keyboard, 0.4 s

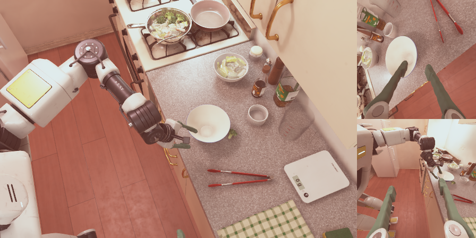R -61 849 113, -29 34 89, 91 -19 37, 124. L 37 1081 546, 55 79 28, -41 54 -73, 52. Camera 1211, 0 86 51, 100 1 0

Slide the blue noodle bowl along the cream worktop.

L> d12 f16 w6
